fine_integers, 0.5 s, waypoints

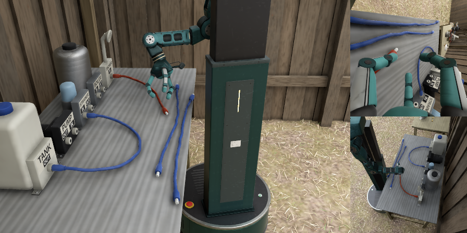R -85 306 88, -79 12 -60, -34 73 59, 57, tips 0 -37 152, 32 18 152, -32 18 152. Base. Camera -1341 427 686, 86 -12 -49, -15 -99 -3
-8500,30603,8783,7609,-21321,-5332,5745,0,-3736,15220,3183,1838,15196,-3201,1848,15197,0,0,0

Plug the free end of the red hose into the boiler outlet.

-8393,29736,4604,8035,-21880,-2527,5761,0,-3673,15230,3090,1803,15198,-3117,1782,15194,7,0,4
